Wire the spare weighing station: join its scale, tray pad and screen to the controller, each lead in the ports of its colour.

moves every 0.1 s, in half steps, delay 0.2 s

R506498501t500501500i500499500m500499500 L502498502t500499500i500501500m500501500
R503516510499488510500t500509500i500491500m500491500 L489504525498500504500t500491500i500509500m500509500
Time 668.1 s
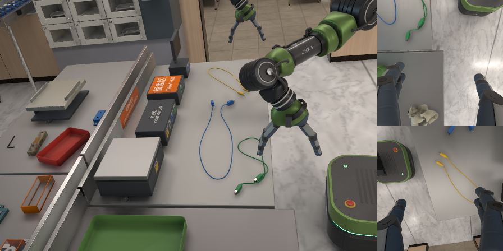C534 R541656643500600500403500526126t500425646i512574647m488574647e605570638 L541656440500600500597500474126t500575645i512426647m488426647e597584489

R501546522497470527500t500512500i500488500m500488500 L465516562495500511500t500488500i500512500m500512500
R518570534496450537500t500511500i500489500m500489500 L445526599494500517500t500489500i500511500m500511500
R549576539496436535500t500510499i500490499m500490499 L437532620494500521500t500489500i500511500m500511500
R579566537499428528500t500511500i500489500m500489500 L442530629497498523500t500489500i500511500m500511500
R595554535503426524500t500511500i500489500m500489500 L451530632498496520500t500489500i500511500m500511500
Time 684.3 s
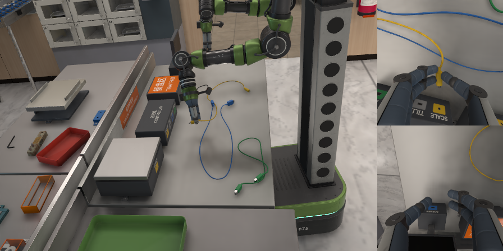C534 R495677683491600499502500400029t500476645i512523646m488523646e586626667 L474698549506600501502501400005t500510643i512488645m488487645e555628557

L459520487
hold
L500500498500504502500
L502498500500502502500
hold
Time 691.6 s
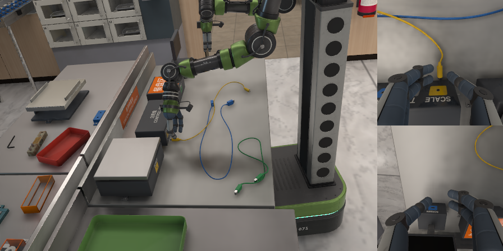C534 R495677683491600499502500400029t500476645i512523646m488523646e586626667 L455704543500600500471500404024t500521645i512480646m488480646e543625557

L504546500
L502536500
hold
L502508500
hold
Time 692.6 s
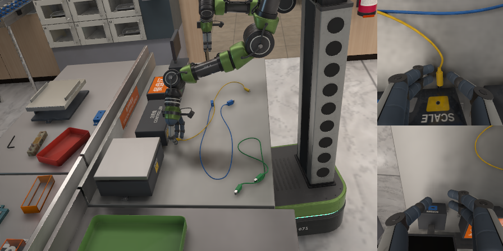C534 R495677683491600499502500400029t500476645i512523646m488523646e586626667 L455711543499600500470499405023t500521645i512481646m488481646e541625557

Lt500496500m500504500
Lt500496500i500504500m500504500
Lt500496500m500504500
Lt500496500i500504500m500504500
Lt500496500i500504500m500504500
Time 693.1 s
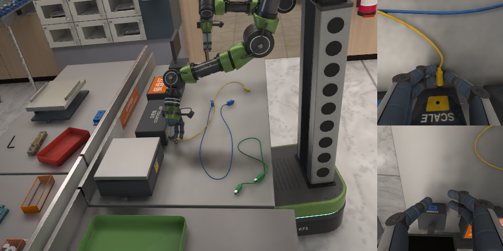C534 R495677683491600499502500400029t500476645i512523646m488523646e586626667 L455711543499600500470499405012t500516645i512486646m488487646e541625557

Lt500498500m500504500
Li500501500m500501500
Lt500493497i500504498m500505498
Lt500488494i500508496m500509496
Lt500486494i500509496m500510496
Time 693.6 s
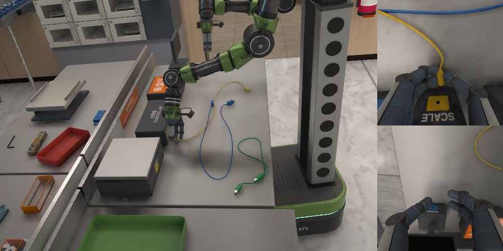C534 R495677683491600499502500400029t500476645i512523646m488523646e586626667 L455711543499600500470499405008t500514645i512488646m488489647e541625557

Li500510496
Lm500510496
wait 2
L504498500
L508486499
L514472499500500498500
L520458499500498494500
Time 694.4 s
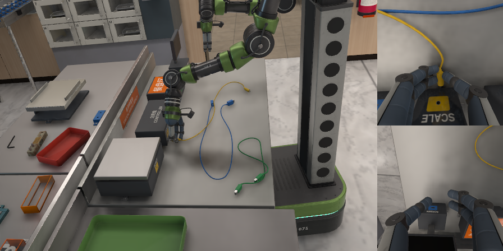C534 R495677683491600499502500400029t500476645i512523646m488523646e586626667 L455711543499600500470500405005t500512644i512489646m488490646e541625557

L526452500497496490500
L524464502497496490500
hold
hold
hold
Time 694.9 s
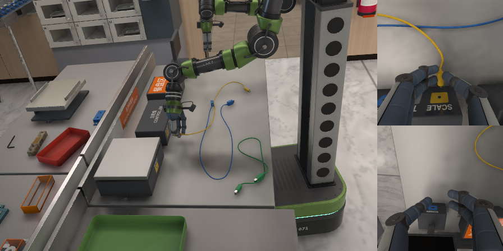C534 R495677683491600499502500400029t500476645i512523646m488523646e586626667 L459704543503600499471500404005t500512644i512489646m488490646e545626557

hold
hold
L490498503502502506500
L478498505503506512500
L474498506
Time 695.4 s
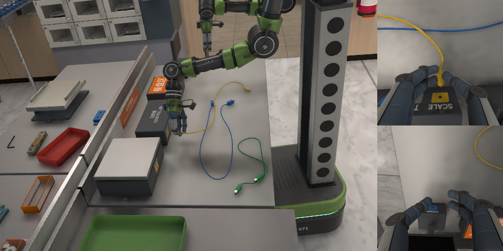C534 R495677683491600499502500400029t500476645i512523646m488523646e586626667 L459704544505600499472500404005t500512644i512489646m488490646e545626557

L476498506
L480498503
L482498503
hold
hold
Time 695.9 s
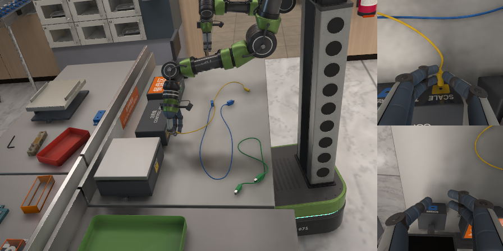C534 R495677683491600499502500400029t500476645i512523646m488523646e586626667 L454703545500600500469500405005t500512644i512489646m488490646e543626557

hold
hold
L498498502
L494498502
L490498503
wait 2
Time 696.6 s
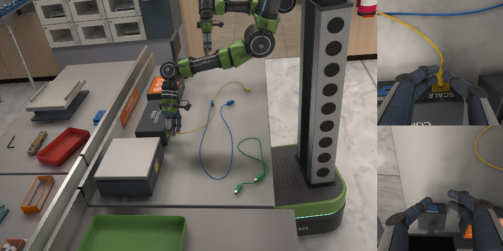C534 R495677683491600499502500400029t500476645i512523646m488523646e586626667 L453703545500600500469500405005t500512644i512489646m488490646e542625557

hold
L488496503
L482496503
hold
L488498503
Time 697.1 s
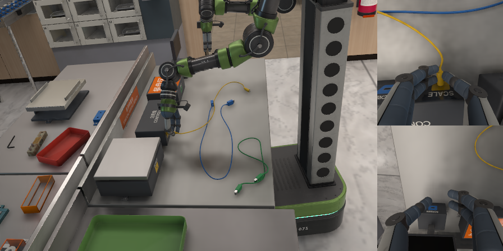C534 R495677683491600499502500400029t500476645i512523646m488523646e586626667 L452703545500600500469500405005t500512644i512489646m488489646e541625557

hold
hold
L500496500
L508496499
hold
L508498499
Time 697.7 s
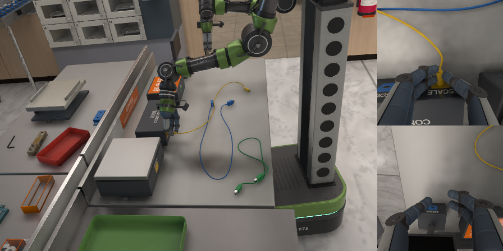C534 R495677683491600499502500400029t500476645i512523646m488523646e586626667 L451703545500600500469500405005t500511644i512489646m488489646e539624558

hold
hold
L504498500
Lt500493497i500505498m500506497
Lt500502500i500498500m500498499
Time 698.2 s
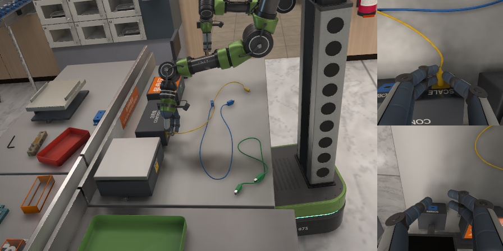C534 R495677683492600499502500400029t500476645i512523646m488523646e586626667 L452703545499600500469500405005t500512644i512489646m488490646e541625557

L506494502t500508501i500492501m500492500
L523466513500496500500t500508501i500492500m500492500
L544438527500486500500i500494501
L567440550500464500500t500504500i500496500m500496500
L585464571500442500500t500502500
L596488586500424500500
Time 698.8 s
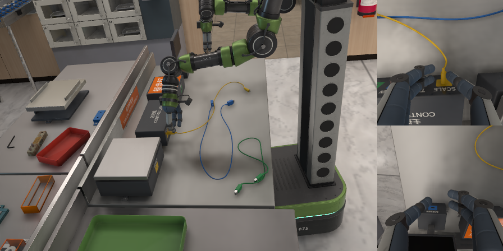C534 R495677683492600499502500400029t500476645i512523646m488523646e586626667 L456697548499600500473500404021t500520645i512482647m488482646e544626558

L598498592502418502500
L600502594506420508500
L602504594513426517500
L604504592522430527500
L604504588528432532500
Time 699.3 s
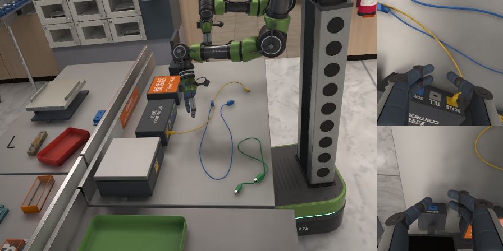C534 R495677683492600499502500400029t500476645i512523646m488523646e586626667 L474695565496600501524502403024t500521645i512480646m488480646e554628559

L597502582534428528500
L589502577535426522500
L581502571537424510500
L577504569534422502500
L572502568531420490500
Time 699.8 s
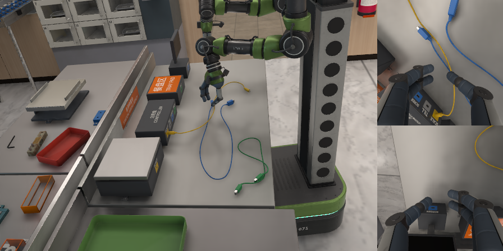C534 R495677683491600499502500400029t500476645i512523646m488523646e586626667 L493695583473595512565528429024t500521645i512480646m488480646e573628553

L573502570527420482500
L573502570520422475500
L575502573514424467500
L579502579505426460500
L582502585497428454500
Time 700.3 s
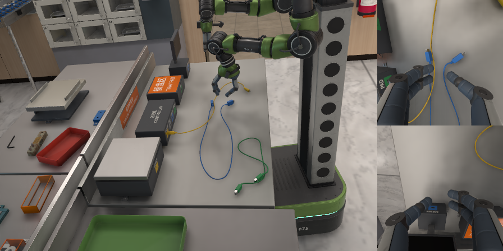C534 R495677683491600499502500400029t500476645i512523646m488523646e586626667 L508696597472595514593530480024t500521645i512480646m488480646e580628549

L590502590491430456500
L594502596487430461500
L598502596492426472500
L596502590497426484500
L572502564501444492500
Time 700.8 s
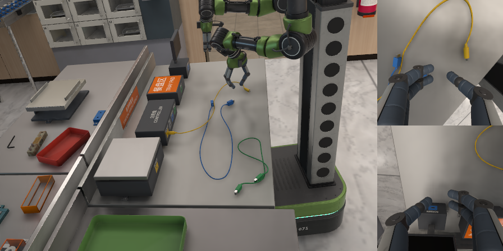C534 R495677683492600499502500400029t500476645i512523646m488523646e586626667 L526696615495600501596504529024t500521645i512480646m488480646e574628550

L542500535502468496500
hold
L504500504
L502500500502498500500
hold
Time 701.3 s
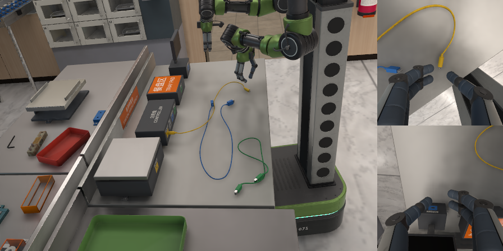C534 R495677683491600499502500400029t500476645i512523646m488523646e586626667 L537696625500600499583500556024t500521645i512480646m488480646e574628548

hold
hold
L498518506500512500500
L495538512500522500500
L491552517500532500500
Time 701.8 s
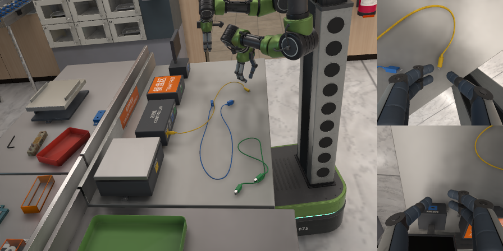C534 R495677683491600499502500400029t500476645i512523646m488523646e586626667 L537696625500600500583500556024t500521645i512480646m488480646e574628548

L491554517500532500500
L493552512500524502500
L498548506t500496500i500504500m500503500
L500538502i500505500m500504500
L502528498t500496500
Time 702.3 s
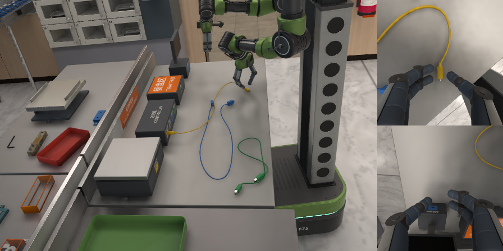C534 R495677683491600499502500400029t500476645i512523646m488523646e586626667 L535707628500600500592500540024t500521645i512480646m488480646e569629554

L502516500t500495500i500505500m500504500
Li500505500m500504500
L500502500t500496500i500505500m500504500
Lt500496500i500505500m500504500
Lt500496500i500505500m500504500
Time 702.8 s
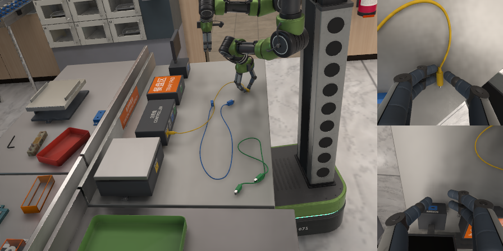C534 R495677683491600499502500400029t500476645i512523646m488523646e586626667 L535711628500600500592500539011t500515645i512487647m488486646e568629556

L500500498t500501500i500501500m500504500
L500488498t500497499i500502499m500502499
L502470498t500492496i500506497m500505497
L502434500t500486494i500510496m500508496
L502408500t500486494i500511495m500510496
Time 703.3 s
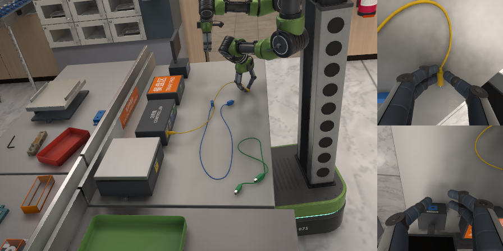C534 R495677683491600499502500400029t500476645i512523646m488523646e586626667 L535710628500600500592500539008t500514645i512490647m488489646e568629556

L502422498
L502454498
hold
hold
hold
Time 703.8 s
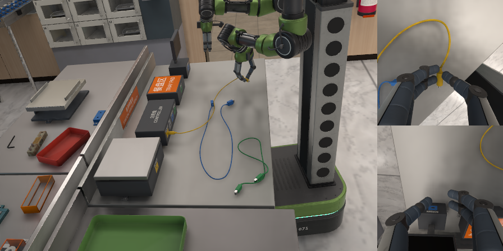C534 R495677683491600499502500400029t500476645i512523646m488523646e586626667 L535697628499600500592500539005t500511644i512490646m488489646e570629553

hold
L481488459500518500500
L461476420502534502500
L445474385507542512500
L442478373513538523500
L442488369516538535500
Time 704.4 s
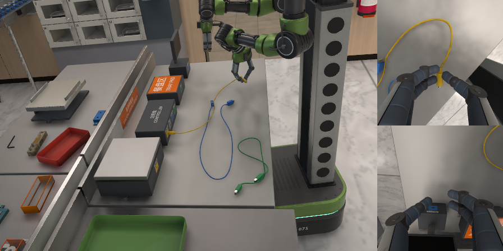C534 R495677683491600499502500400029t500476645i512523646m488523646e586626667 L531695621499600501596501528005t500511644i512490646m488489646e571629552

L442492369513542541500
L442498369503552544500
L442500371493560543500
L442502373482568535500
L440502376474572528500
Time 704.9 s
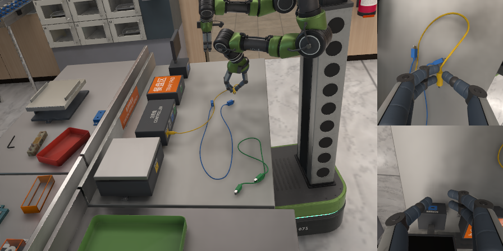C534 R495677683491600499502500400029t500476645i512523646m488523646e586626667 L518693595477596514597523499005t500511644i512490646m488488646e586626545

L440502378467574516500
L438502378462572504500
L436502376461568490500
L434502374465564480500
L432502372470556472500
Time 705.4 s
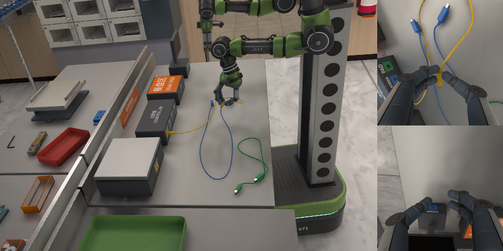C534 R495677683491600499502500400029t500476645i512523646m488523646e586626667 L505693570470595511579531448005t500511644i512490646m488488646e591625549

L432502370476548465500
L432502370482542465500
L432500370488540467500
L434500370493544478500
L436500370495550488500
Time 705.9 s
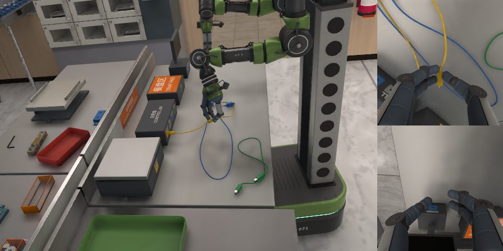C534 R495677683491600499502500400029t500476645i512523646m488523646e586626667 L491694544493600502558506419005t500511644i512490646m488489646e573629556

L438502370496554496500
L436500370496556500500
L434502372498558500500
L428506376498558502500
L419516385498558502500
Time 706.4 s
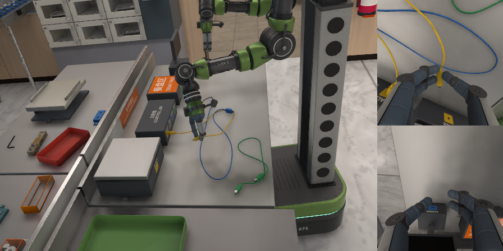C534 R495677683491600499502500400029t500476645i512523646m488523646e586626667 L478695517501600501526501403005t500511644i512490646m488489646e557628554

L409526398498556502500
L399540418498552502500
L396548440498544502500
L422538465498530502500
L455520485
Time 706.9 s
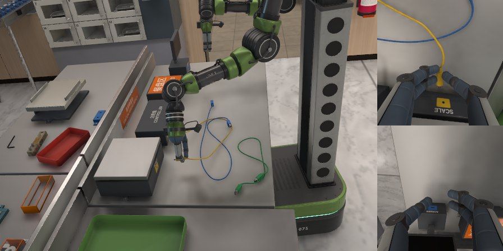C534 R495677683491600499502500400029t500476645i512523646m488523646e586626667 L460700496502600501487501401005t500511644i512490646m488489646e541624546

hold
hold
hold
hold
hold
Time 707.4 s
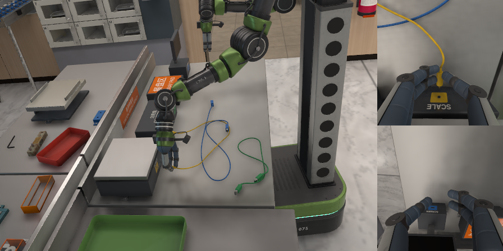C534 R495677683491600499502500400029t500476645i512523646m488523646e586626667 L452704493501600500478500403005t500511644i512490646m488489646e531620541

hold
L498500500
hold
hold
hold
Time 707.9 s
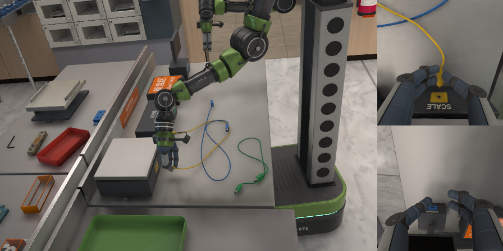C534 R495677683492600499502500400029t500476645i512523646m488523646e586626667 L452704493501600500478500403005t500511644i512490646m488489646e531620541

L488494505500500498500
L478490507498500496500
L473490510
L474494508
L478496505
L484498503
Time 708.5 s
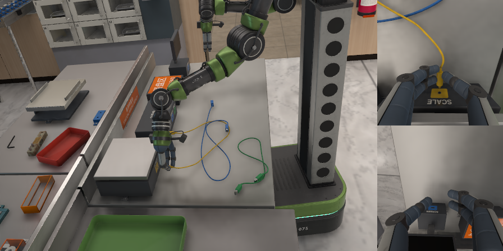C534 R495677683491600499502500400029t500476645i512523646m488523646e586626667 L449703494503600499478500403005t500511644i512490646m488489646e527618541

L490498503
hold
hold
hold
L494498502500500504500
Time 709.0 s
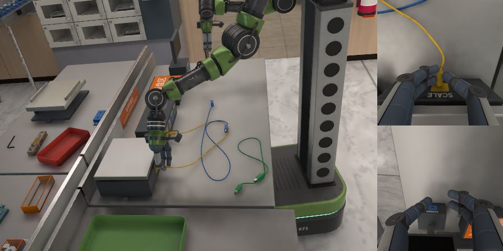C534 R495677683491600499502500400029t500476645i512523646m488523646e586626667 L446703494503600499478500403005t500511644i512490646m488489646e524616540

L488498503500500506500
L484500503503500508500
L482498503503500510500
hold
hold
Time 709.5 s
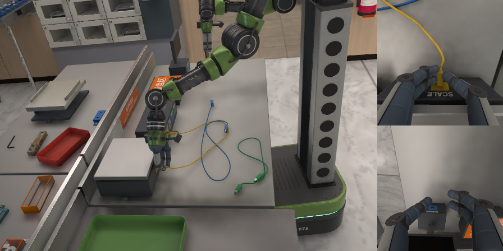C534 R495677683491600499502500400029t500476645i512523646m488523646e586626667 L445703494501600499478500402005t500511644i512490646m488489646e523616540

hold
L500496502
L508496501
L510498501
hold
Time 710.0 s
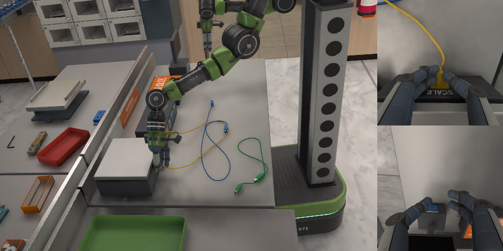C534 R495677683491600499502500400029t500476645i512523646m488523646e586626667 L444703494499600500478500402005t500511644i512490646m488489646e524616540

hold
L506498502
hold
hold
L504498502t500489496i500509497m500508497
L502498502t500497498i500501498m500501498
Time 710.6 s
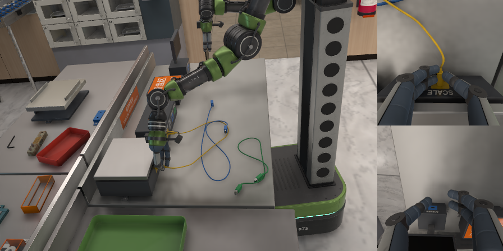C534 R495677683491600499502500400029t500476645i512523646m488523646e586626667 L444703495498600500478500403005t500512644i512491646m488489646e526617540

Lt500505500i500493500m500495500
L508494499t500508501i500491501m500492501
L528466494498496500500t500508501i500490501m500492501
L555438488498492500500t500502501i500498501m500498501
L591440480494480500500i500501500m500501500
L621464476490468501500
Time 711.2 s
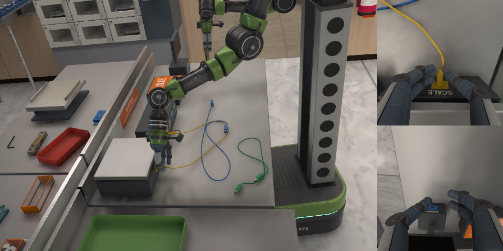C534 R495677683492600499502500400029t500476645i512523646m488523646e586626667 L446701494498600500479499402020t500519645i512482647m488482647e527618541

L636490471488458499500
L642500469486454499500t500499500
L642502469486452499500
L644504469486452497500
L644504469488452497500
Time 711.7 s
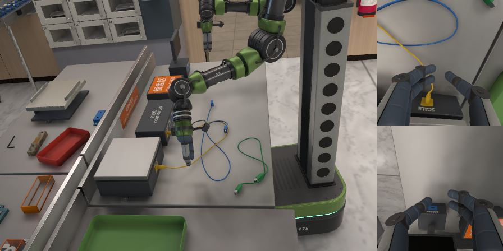C534 R495677683491600499502500400029t500476645i512523646m488523646e586626667 L471695488498600492503492400017t500517646i512484647m488484647e546626546

L642504467488454495500
L642504467488454495500
L642504467488454493500
L642504469487452491500
L632504470487454491500
